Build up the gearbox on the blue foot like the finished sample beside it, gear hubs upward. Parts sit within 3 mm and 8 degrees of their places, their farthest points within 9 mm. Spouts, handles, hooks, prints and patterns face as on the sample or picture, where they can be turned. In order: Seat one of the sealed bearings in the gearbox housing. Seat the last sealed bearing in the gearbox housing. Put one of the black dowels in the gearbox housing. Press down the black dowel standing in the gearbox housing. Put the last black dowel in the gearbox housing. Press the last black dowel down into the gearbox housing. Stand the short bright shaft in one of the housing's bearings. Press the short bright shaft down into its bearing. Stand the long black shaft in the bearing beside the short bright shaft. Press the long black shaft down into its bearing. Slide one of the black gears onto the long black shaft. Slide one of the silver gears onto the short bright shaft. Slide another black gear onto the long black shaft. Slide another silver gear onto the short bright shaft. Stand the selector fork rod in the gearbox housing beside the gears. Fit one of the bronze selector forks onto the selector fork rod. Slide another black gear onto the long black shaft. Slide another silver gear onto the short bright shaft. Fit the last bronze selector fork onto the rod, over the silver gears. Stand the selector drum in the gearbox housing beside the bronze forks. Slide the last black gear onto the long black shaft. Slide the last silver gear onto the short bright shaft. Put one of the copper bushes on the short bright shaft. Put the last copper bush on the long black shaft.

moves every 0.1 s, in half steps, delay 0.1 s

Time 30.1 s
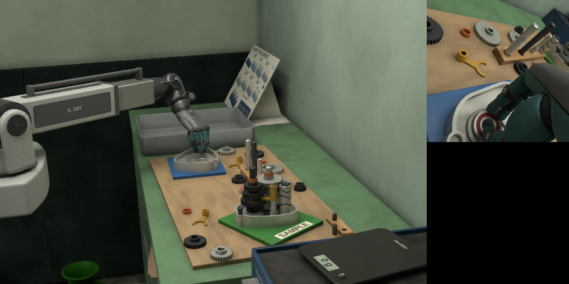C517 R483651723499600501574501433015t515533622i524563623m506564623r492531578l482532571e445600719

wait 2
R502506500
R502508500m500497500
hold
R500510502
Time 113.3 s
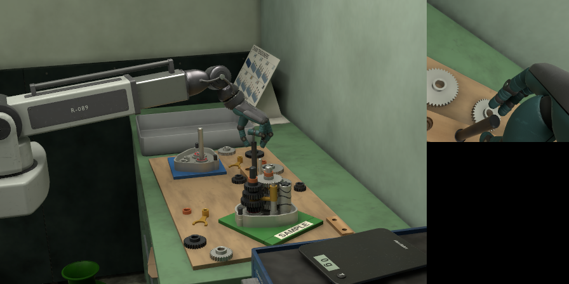C517 R526634678497600500600503500031t515525622i524571623m506571623r492531578l482532570e477585666

hold
hold
hold
Rt500504500i500497500m500496500
Rt500505500i500495500m500495500
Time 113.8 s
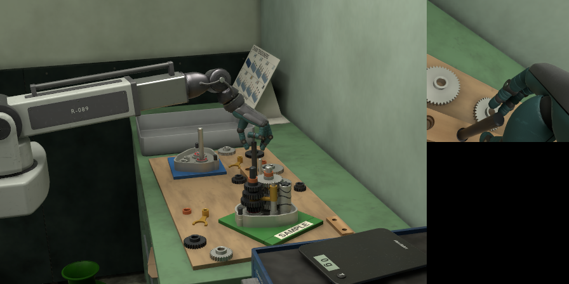C517 R526635678497600500600503500031t515525622i524571623m506571623r492531578l482532570e477586666

Rt500505500m500495500
Rt500504500i500495500m500494500
Rt500504500i500495500m500495500
Rt500504500i500495500m500494500
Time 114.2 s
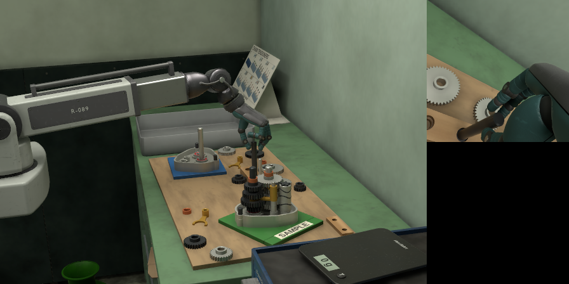C517 R526635678497600500600503500019t515531622i524565623m506564623r492531578l482532570e477586666

Rt500504500i500495499m500494500
Rt500504500i500495499
Rt500502500
Rt500505498i499500500m500498499
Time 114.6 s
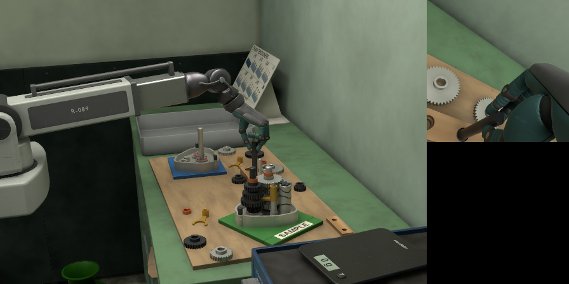C517 R526635678497600500600503500010t515534622i524560622m506558623r492531578l482532570e477586666

Rt501510496i499498500m500496498r500499496l501500497
Rt501514494i498496499m499494497l502499496
Rt501512495i499494498r500499496
Rt501512496i499492498m499492497r500499496l502500496
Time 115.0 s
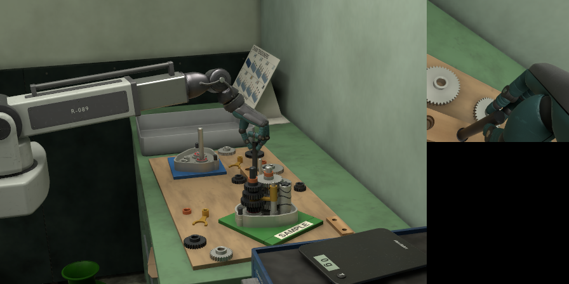C517 R526635678497600500600503500008t516536621i524561623m506558623r492530575l483531567e477586666

Rr500499496l501499496
Rr500499496
Rm500494497r500499496l501499496
R502490500r500499496l501500496
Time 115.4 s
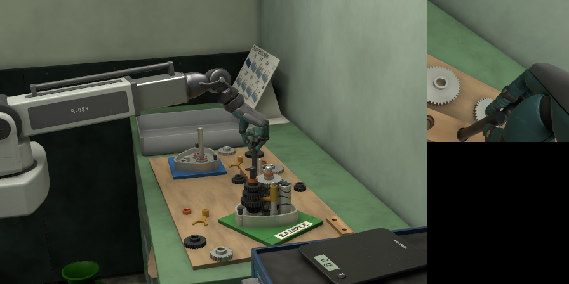C517 R526635678497600500600503500007t516536622i524559622m506557623r492529571l483530563e477586666

R502470500
R502450500r500499496l500500498
R500432500t500512495r500499496l500501498
R491420509
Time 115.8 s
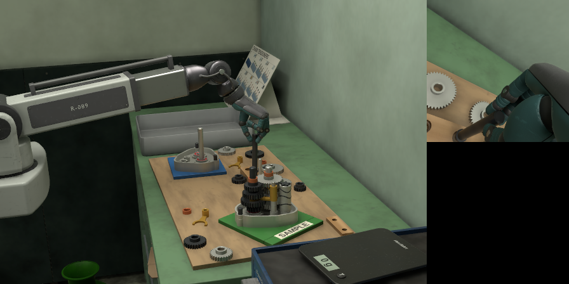C517 R526628678497600500600503500007t516536622i524560622m506557623r492528567l483530559e477581666

R480412522
R465412537r499501498
R450426552
R439442565
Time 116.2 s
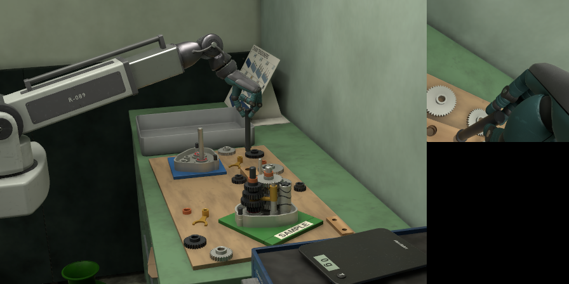C517 R520609685497600500600503500007t515536621i524560622m506557623r492528565l483531557e473566670

R431456571
R429466573
R427472576
R428480578
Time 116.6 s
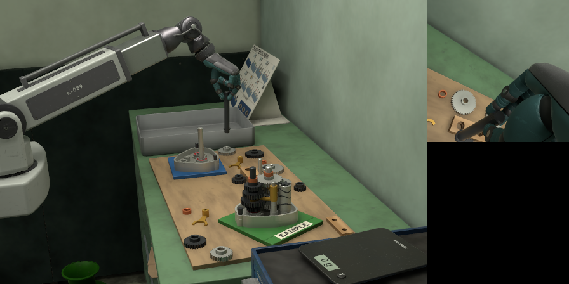C517 R505600701497600500600503500007t515536621i524560622m506557623r492528565l483531557e461558682

R429492575
R431516571
R439544565
R454570550
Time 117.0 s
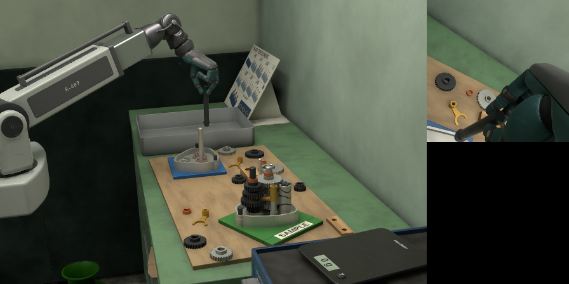C517 R489602717497600500600503500007t515536621i524560622m506557623r492528565l483531557e447557696

R470586532
R483586517
R494568506
R500542500
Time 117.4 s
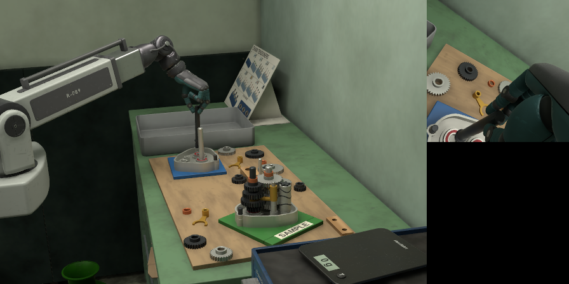C517 R482620724497600500600503500007t515536621i524560622m506557623r492528565l483531557e440571702

R502516498
hold
hold
hold
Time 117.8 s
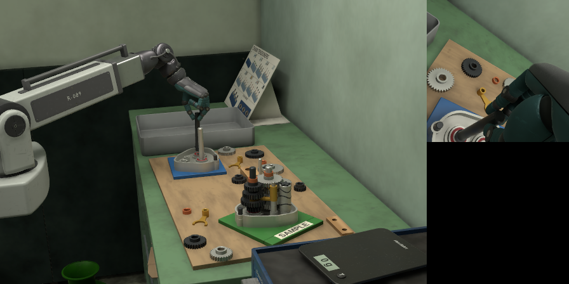C517 R482624724497600500600503500007t515536621i524560622m506557623r492528565l483531557e439576702

hold
hold
R502496498
hold
